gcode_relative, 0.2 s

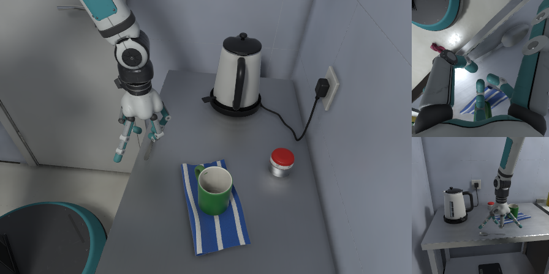R 483 -262 67, 0 0 -100, 65 -76 0, 26, tips 0 -21 133, 113 -37 129, 12 17 133, -12 17 133, -111 -36 131. Camera 243 -781 608, 47 53 -70, 77 -64 3

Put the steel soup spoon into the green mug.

G91 G1 X0.0 Y0.1 Z-3.9 A0.0 B0.0 C0.0 S25.9
